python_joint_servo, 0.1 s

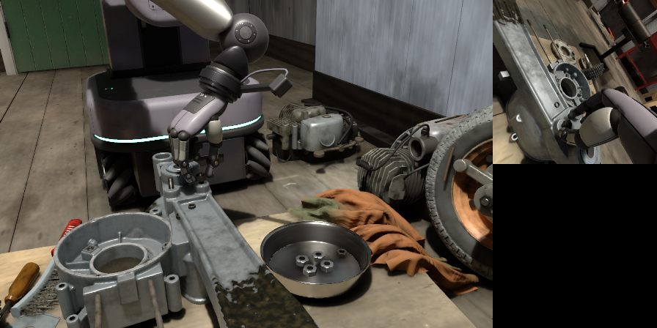R joints 98 6 49 75 85 82 -37, 538 -57 212, 0 0 -100, 29 -96 0, 8, tips 13 24 105, 13 55 106, 6 35 61, -9 34 55. Torso joints 156. Camera 1096 -178 465, -87 30 -39, 34 94 -4
arm.servo_j([1.709, 0.100, 0.861, 1.310, 1.479, 1.439, -0.643])
arm.gripper.move(0.008)
arm.move_thumb(0.013, 0.024, 0.105)
arm.move_index(0.013, 0.055, 0.106)
arm.move_middle(0.006, 0.035, 0.061)
arm.move_ring(-0.009, 0.034, 0.055)
torso.move(0.156)

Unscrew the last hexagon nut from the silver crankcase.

arm.servo_j([1.651, 0.047, 0.895, 1.134, 1.602, 1.554, -0.549])
arm.move_thumb(0.012, 0.024, 0.105)
arm.move_middle(0.006, 0.036, 0.061)
arm.move_ring(-0.009, 0.033, 0.055)
